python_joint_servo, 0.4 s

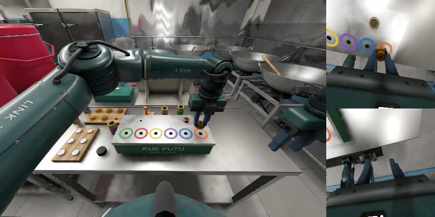R joints 109 86 -86 131 -74 106 -133, 296 -341 195, -1 0 -100, 0 -100 0, 50. L joints 109 -12 -101 67 -67 84 -103, 422 -142 159, 0 1 -100, 0 -100 -1, 26. Torso joints 307. Base. Head 1 38. Camera 116 1 468, 79 1 -62, 1 -100 0
right.servo_j([1.894, 1.508, -1.507, 2.287, -1.291, 1.850, -2.322])
right.gripper.move(0.050)
left.servo_j([1.896, -0.216, -1.769, 1.175, -1.173, 1.463, -1.804])
left.gripper.move(0.026)
torso.move(0.307)
base.move(0.000, 0.000, 0.000)
head.move(0.013, 0.664)

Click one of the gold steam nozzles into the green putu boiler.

right.servo_j([1.894, 1.508, -1.508, 2.287, -1.291, 1.849, -2.323])
left.servo_j([1.862, -0.262, -1.786, 1.148, -1.194, 1.433, -1.788])
left.gripper.move(0.000)
